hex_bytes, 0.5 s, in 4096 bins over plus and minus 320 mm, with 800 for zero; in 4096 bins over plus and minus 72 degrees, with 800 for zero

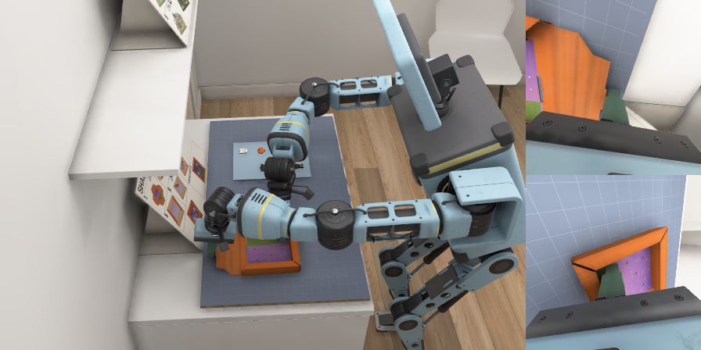R 25 1252 1025, 2 88 -48, 6 -48 -87, 0. L -183 1253 973, -21 98 -1, -98 -21 -6, 0. Base. Camera 1279, -2 70 72, 100 2 0

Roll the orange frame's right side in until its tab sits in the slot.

800800800800800800FFF8007BB79E837801802FFF800800800
